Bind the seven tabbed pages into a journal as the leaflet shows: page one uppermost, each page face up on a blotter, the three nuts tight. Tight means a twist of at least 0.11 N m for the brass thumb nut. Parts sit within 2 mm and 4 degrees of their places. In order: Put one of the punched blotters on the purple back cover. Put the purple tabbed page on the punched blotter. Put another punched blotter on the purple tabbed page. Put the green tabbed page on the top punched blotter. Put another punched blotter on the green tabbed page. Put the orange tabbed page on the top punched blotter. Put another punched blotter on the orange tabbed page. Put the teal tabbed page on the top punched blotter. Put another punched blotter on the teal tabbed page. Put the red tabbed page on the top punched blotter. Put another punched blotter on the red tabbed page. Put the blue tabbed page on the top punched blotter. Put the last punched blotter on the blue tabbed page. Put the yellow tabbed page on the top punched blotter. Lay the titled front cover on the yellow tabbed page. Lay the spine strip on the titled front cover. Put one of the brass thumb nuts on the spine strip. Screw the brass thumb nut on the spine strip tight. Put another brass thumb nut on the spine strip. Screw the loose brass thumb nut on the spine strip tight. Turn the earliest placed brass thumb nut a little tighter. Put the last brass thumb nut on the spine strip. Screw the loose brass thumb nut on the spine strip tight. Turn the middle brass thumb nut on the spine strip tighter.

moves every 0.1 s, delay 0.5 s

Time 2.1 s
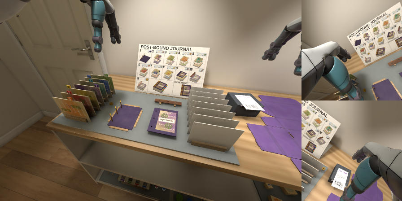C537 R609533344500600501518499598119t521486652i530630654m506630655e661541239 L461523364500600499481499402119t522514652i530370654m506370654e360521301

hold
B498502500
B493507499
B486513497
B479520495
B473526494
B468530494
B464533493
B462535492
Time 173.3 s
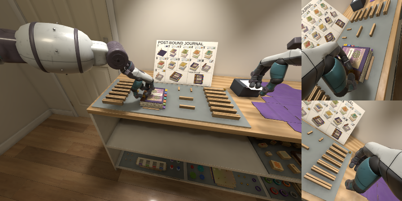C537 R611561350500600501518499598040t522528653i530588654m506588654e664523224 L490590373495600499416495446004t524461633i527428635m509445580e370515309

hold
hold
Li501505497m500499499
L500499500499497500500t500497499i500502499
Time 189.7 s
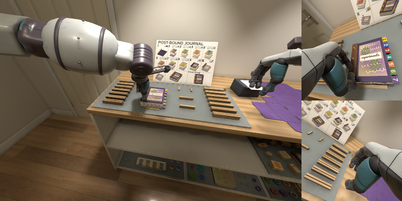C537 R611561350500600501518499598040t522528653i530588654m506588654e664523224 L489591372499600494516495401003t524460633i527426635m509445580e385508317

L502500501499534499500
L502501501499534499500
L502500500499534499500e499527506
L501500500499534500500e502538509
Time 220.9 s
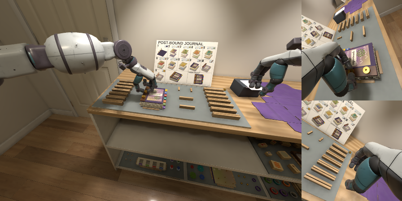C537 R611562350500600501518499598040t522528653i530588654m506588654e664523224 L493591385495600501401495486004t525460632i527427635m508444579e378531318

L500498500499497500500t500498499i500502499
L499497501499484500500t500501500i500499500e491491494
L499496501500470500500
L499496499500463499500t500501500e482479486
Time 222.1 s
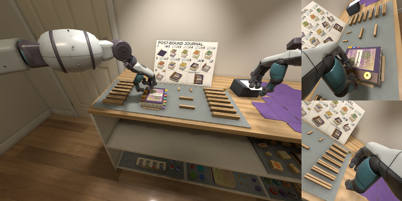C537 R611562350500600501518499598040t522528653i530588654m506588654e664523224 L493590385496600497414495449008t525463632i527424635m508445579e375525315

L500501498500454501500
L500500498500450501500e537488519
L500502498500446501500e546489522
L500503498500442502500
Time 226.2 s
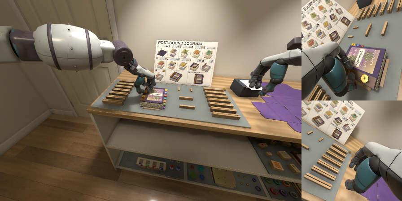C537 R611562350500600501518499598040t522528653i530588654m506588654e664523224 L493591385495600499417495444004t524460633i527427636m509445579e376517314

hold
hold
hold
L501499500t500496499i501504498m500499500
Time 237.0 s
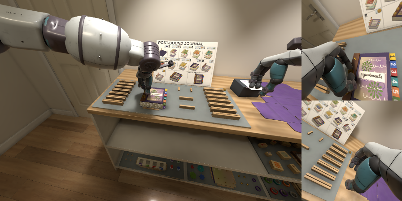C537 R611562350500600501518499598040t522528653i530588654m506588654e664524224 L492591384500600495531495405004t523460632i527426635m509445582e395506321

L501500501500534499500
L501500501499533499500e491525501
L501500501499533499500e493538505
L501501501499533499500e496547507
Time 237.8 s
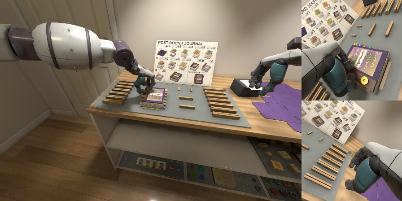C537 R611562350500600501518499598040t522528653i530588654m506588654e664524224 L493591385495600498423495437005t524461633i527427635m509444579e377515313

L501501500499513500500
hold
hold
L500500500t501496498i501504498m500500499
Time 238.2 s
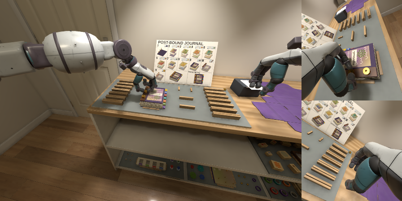C537 R611561350500600501518499598040t522528653i530588654m506588654e664523224 L493591385495600501402495483005t524461633i527427635m509444579e378530317

L500499500499498500500t500499500i500501500m500500499
L500498500499485500500t500501500i500499500m500500501
L499497500500470500500m500500501e483486488
L498496500500463500500t500501500i500498500
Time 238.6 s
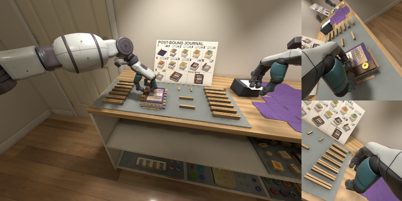C537 R611561350500600501518499598040t522528653i530588654m506588654e664523224 L493591385496600502400496508005t524461633i527427635m509444579e382534320

L499496500500463500500t500502500e485477487
L499498500501464499500t500504500i499494500m500501504e491477490
L500499500501464499500t500503500m500500507
L499500499501464500500t500501500m500500507
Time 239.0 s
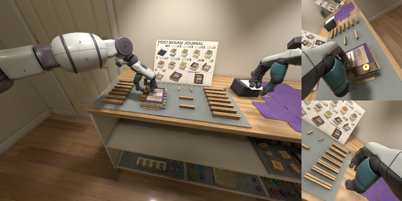C537 R611562350500600501518500598040t522528653i530588654m506588654e664523224 L493590385496600500400495494006t524462633i527427635m509444579e380533319

L499500499501463500500t500499500m500500507e502492500
L499499500501462500500m500501506
L499500500501461500500m500501505
L500499499501457501500e522488512
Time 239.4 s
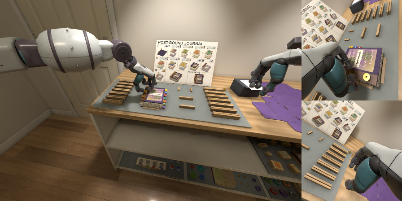C537 R611562350500600501518499598040t522528653i530588654m506588654e664524224 L493590385496600497417495444010t524464633i526423635m509445582e375525315

L500500498500454501500
L500500499500450501500e537487519
L500501499500446501500
L500501499500442502500e554491524
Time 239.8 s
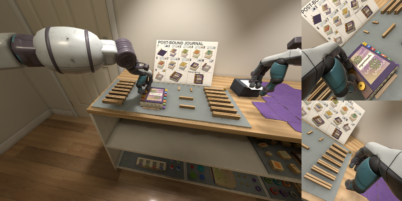C537 R611561350500600501518499598040t522528653i530588654m506588654e664523224 L492589385499600495458495409011t524464633i526420635m509446591e376520314

L500503498499439502500e558497524
L502503498499438503500e560483518
L502504498499439503500e562472512
L502500499500450503500e550476507
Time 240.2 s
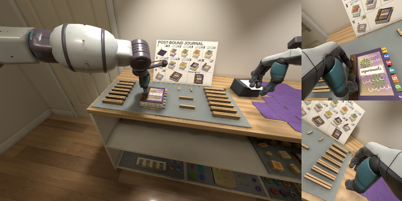C537 R611561350500600501518499598040t522528653i530588654m506588654e664524224 L492590384503600495525494403011t524464633i526420635m509446593e386517320

L501499499499472502500
hold
hold
hold
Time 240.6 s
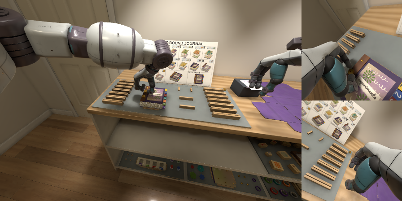C537 R611562350500600501518500598040t522528653i530588654m506588654e664524224 L492591383506600498590494457010t524464633i526420635m509446593e407514328

hold
Rt500500501
Rt499497502i499505502m500497498
Rt499485503i497518503m500481486
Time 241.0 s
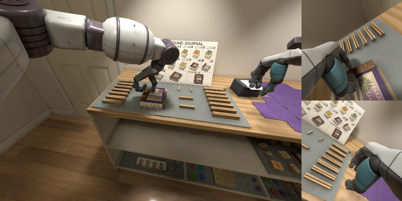C537 R611562350500600501518499598040t522528653i530588654m506588654e664523224 L492591383505600499599495491010t524464633i526420635m509446593e419508330

Rt500475502i494527502m501468463
Rt500465498i493534497m502473450
Rt501473496m502487456
Rt500483496i497513496m501497479
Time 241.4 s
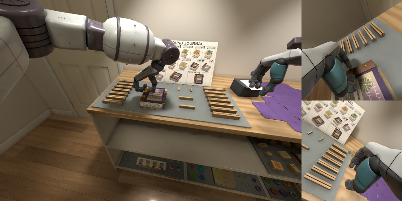C537 R611562350500600501518499598040t522527653i530588654m506588654e664523224 L492591383504600499599496491010t524464633i526420635m509446593e420508330

Rm500498492
Rm500500496
hold
Rt500507502i500498501 Li500501500
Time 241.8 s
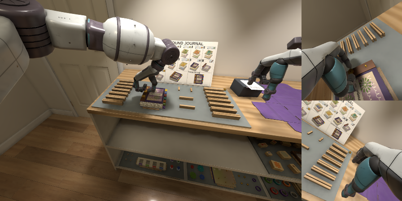C537 R611562350500600501518499598071t521497655i523622655m508555609e664524224 L492591383504600499599496491010t524464633i526420635m509446593e420508330

Rt500510502i500495502 Lt500496500i501504500
R500501500t500513501i500492501 Li501505500
R500502500t500512500i499490501 Li501505500
Rt500510500i500491500 Lt500497500i500505500
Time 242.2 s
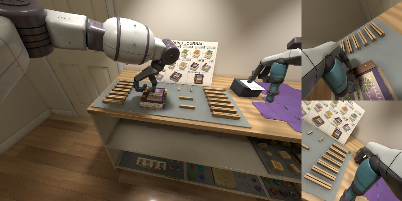C537 R611562350500600501518499598085t521486652i522629653m508554594e664524224 L492591383504600499599495491010t524464633i526420635m509446593e420508330

R500501500t500510500i500495498 Lt500502500i500501500
R500501500t500509499 Lt500499499i500502498m500500499
R500502500t501510494i500497499 Lt501496498i501504497m500501496
R500502500t501508493i500494500 L500501500500502500500t501495498i501506497
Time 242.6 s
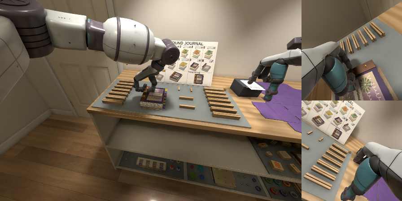C537 R611562350500600501518499598069t521498653i522620656m508554593e664524224 L492591383504600499599495491005t524461633i527424635m509446593e420508330

Rt500504494i500491496 L500500501500520500500t500494498i501507498m500500496
R500501500t499500498i500489490 L499500501500544500500m500500496e472490490
R500501500t500501497i500496496 L499500502501558500500m500500496
R500501500i500499498 L499500502501561500500t501494498m500500496e451494482
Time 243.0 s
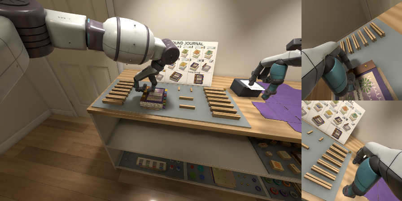C537 R611562350500600501518499598052t521510653i522612655m508554593e664524224 L492591383504600499599495491005t524461633i527426635m509446592e420508330

R500502501t499501498i500500499 L500501502500560499500m500500496e447500480
R500502501t497500499i500498496 L500501502500559499500m500500496e445505478
Rt500500499i500499497 L500501502501556499500
R500502500t501500500 L500501502501553499500m500499497e455513480
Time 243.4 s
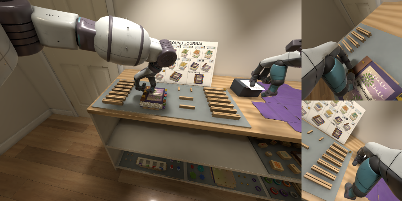C537 R611563350500600501518499598040t522516646i522599648m508554593e664524224 L492591384503600497587496452003t524460632i527426635m509446586e414506329

L501501502500549499500e465507482
L501501502500542498500e475505486
L501501502500536498500m500498499
R500502500 L500501501499534499500
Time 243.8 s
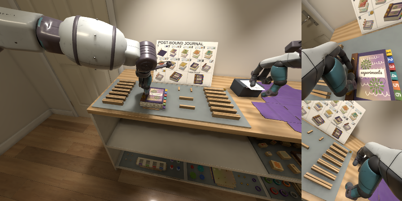C537 R611564350500600501518499598038t520518644i522599646m508554593e664524224 L492591384499600495520495402003t524460633i527426635m509446581e395505321

L500501501499534499500
L501501501499533499500e491526501
R500501501 L501501501499533499500e493539505
L501501501499533499500e498547508
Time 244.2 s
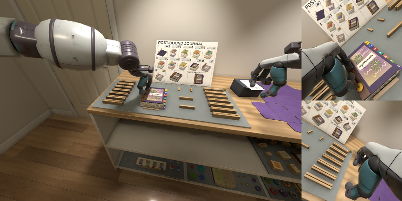C537 R611564350500600501518499598038t522518644i522599645m508554593e664524224 L492591385497600497455496411004t524460633i527427635m509445579e381509314

L501501500499535499500
R501501500 L500501500499537500500
L501501500499537500500
L501501500499527500500
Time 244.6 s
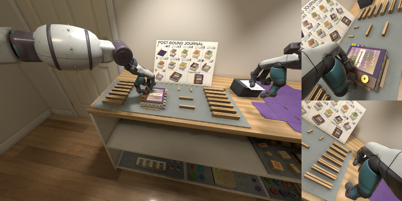C537 R611564350500600501518499598038t522518644i522599645m508554593e664524224 L492591385495600498418495443005t524460633i527427636m509444578e376516313

L501501500499512500500
R499500500
hold
Rt500500499i500499499 Lt501495498
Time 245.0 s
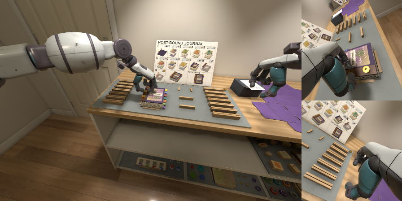C537 R611565350500600501518499598038t522518644i522599645m508554593e664524224 L493591385496600501401496491004t524460633i527427636m509444578e378531317

R500501500t502504493i502496493 L500500500t500498499i500503499
R500502500t502507489i502493490 L500499500t500501500i500499500
Rt502509491i502491492 L500498500500489500500
Rt501510495i502490496 L499497500500473500500t500501500i500499500e486485490
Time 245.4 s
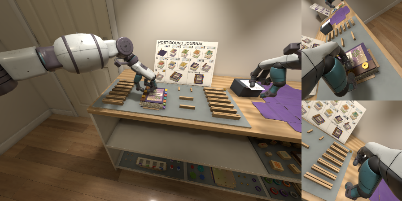C537 R611565350500600501518499598038t522518644i522599645m508554593e664525224 L493591385496600501400496508005t524460633i527427635m509444578e382534320

R500500499t500499502i500501500 L498496500500463500500t500501500i500498500
R500500499t500495502i500499500 L499496500501462499500t500503500i499495500m500501503
R500502500t500497500i500497500 L499499500501463499500t500503500i499494500m500501506e488479489
Rt500504498 L500500500501464499500m500502509
Rt500504498 L500499499500464500500m500501509
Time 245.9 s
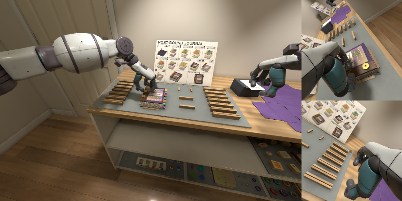C537 R611565350500600501518499598028t524525634i524591636m508554593e664525224 L493590385496600501400496502006t524461633i527426636m509444578e381534319

R500500500t500504499 L499499499501464500500m500500507
R500501500t500504500 L499499499501464500500m500500505
Rt500504500 L499500500501462500500
R500502500t500500499i500498499 L500501499501458500500
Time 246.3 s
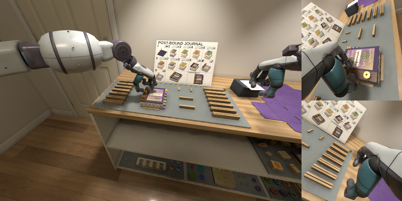C537 R611566350500600501518499598026t524524635i525587635m508554593e664525224 L493590385496600498413495451010t524463633i526422636m509445581e375526315

Rt501502499i501495499m500500497 L501501499500455501500e529489516
R501502500t500499500i500500501m501500500 L500500499500450501500
Rt500502500i500499500m500500499 L500500498500446501500e545489522
R500502500t500501501i500503501m500500502 L500502498500443502500e550492523
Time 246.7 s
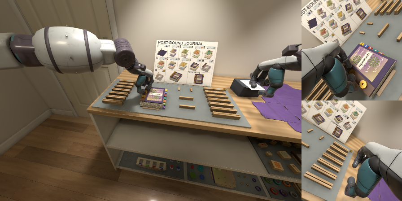C537 R611566350500600501518499598019t524530633i525584635m508554593e664525224 L492589385498600496448495414011t524464633i526419636m509446591e376520314

R500501500i500502500 L501502499500443502500e555495523
R500501500 L502502498500444502500e554496520
R500501500 L502503497499444502500e556477513
L501503498498444502500e559467508
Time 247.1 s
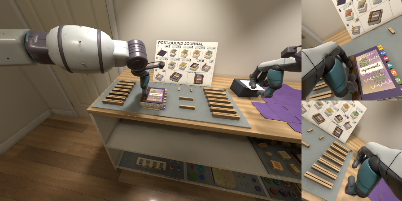C537 R611567350500600501518499598015t524532633i526581635m509554591e664525224 L492590384502600495511495401011t524464633i526419636m509446592e385517320

R500501500 L502499500499448502500e551471504
L501501499499468502500
hold
R499499500 L499500500499498501500
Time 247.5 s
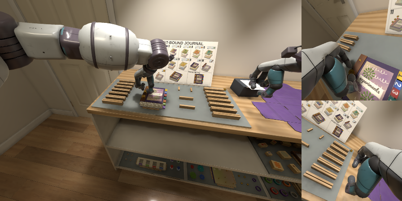C537 R611567350500600501518499598016t524533634i526584635m509554593e664525223 L492590383506600498580494440011t524464633i526419636m509446592e404515328

hold
hold
hold
Li500501500
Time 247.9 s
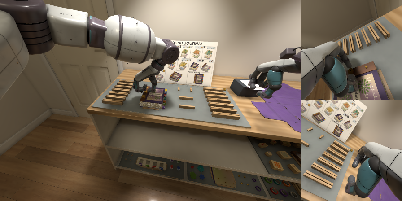C537 R611568350500600501518500598016t524533634i526584635m509554593e664525224 L492591383505600501600495503011t524464633i526419636m509446592e422505330

Lt500497501i501504500
Lt500495501i501505500
Li501505500
L500500500t500497500i501505500
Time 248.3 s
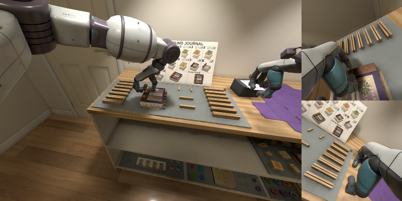C537 R611567350500600501518499598016t524533634i526584635m509554593e664525224 L492591383504600500600496505011t524464633i526419636m509446592e423505330

Lt500503500i500505500
Lt500500498i500503498
Lt501494497i501506496m500500497
Lt501489495i502510494m500501496
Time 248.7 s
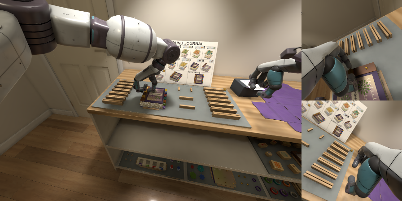C537 R611568350500600501518499598016t524533634i526584635m509554593e664525224 L492591383504600500600496505007t524462633i527423636m509446592e423505330

L500500500500514500500t501489495e494494497
L500500501500536500500t501488495i502512494m500500496
L499500502500552500500m500500496e469486488
L499500502500556500500t501489496m500500496
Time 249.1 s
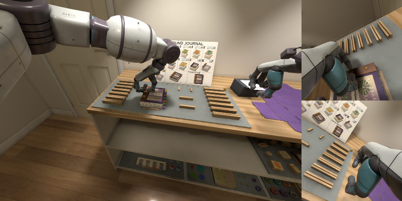C537 R611568350500600501518499598016t524533634i526584635m509554593e664525224 L492591383504600500600496505005t524462633i527426636m509446592e423505330

L500500502500556499500m500500496e450507487
L500500502500556499500m500500496
L500500503501556499500
L500500502501556499500i503513493m500499497e448514480
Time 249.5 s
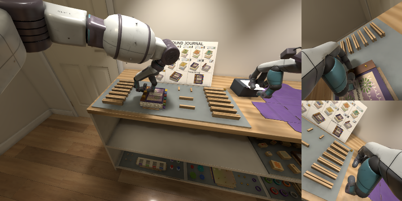C537 R611568350500600501518499598016t524533634i526584635m509554593e664526224 L492591383504600499598496482003t524460632i527426635m509447588e420503329

L501500502500553499500
L501500502500548499500e462515483
L501500501500543498500m500499498e471513486
L501500501500539498500
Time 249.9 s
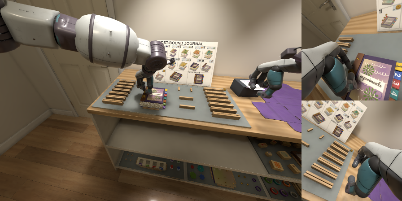C537 R611568350500600501518499598016t524533634i526584635m509554593e664526224 L492591384501600495554495416003t524459633i527426636m509446583e401504324

L501500501500536499500
L501500500500534499500e491512497
L501500500499533499500
L502500500499533499500e497525504
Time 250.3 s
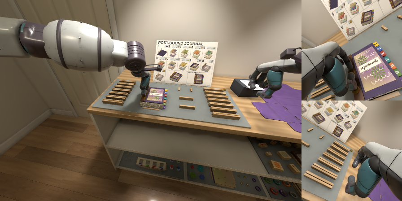C537 R611568350500600501518499598016t524533634i526584635m509554593e665526224 L492591385497600496480495402003t524459633i528427636m509445580e383510316

L502500500500533500500e498538506
L501501500500534500500e503548510
L501501499499538500500e511545513
L501501499499541500500
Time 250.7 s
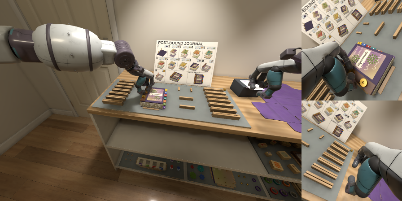C537 R611568350500600501518499598016t524533634i526584635m509554593e664526224 L492591385496600498432495426004t524459633i528427636m509445578e376515313

L501501499500531500500
L501501499499515500500
L500500499499504501500
hold
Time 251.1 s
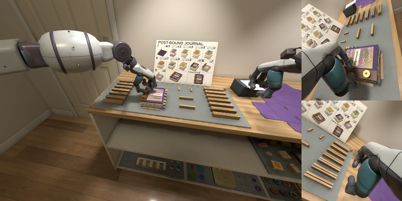C537 R611568350500600501518499598016t524533634i526584635m509554593e664526224 L493591385496600500406496466004t525460633i528427636m509445578e376528316

Li501512493
Lt500495498i500506497
L499499500t501500500i501500500
L499497500500496500500t501501500i501499500
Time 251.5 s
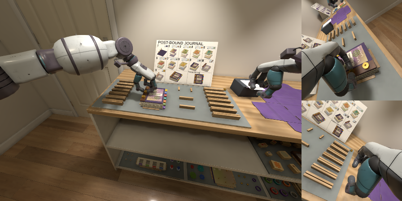C537 R611568350500600501518499598016t524533634i526584635m509554593e664525223 L493591385497600501400497508004t525460633i528427636m509445578e381537320

L499495500500489499500
L498494500500479498500t500502500i500499500
L498493500500468497500t499503500i499496500m500501503e480486486
L499493499500463497500t499506500i498492499m500501507e479480484
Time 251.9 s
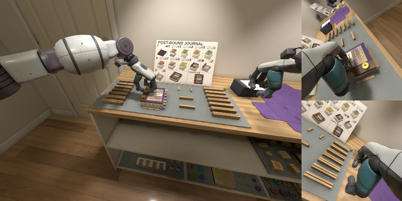C537 R611568350500600501518499598016t524533634i526584635m509554593e664525224 L493591385496600501400496508004t525460633i527427636m509445578e382537320

L500495499501463498500t499504500i498494499m500500507
L500498499501465499500t499502500m500500508
L500500499501465499500m500500507
L500500499501464500500m500500506e499505500
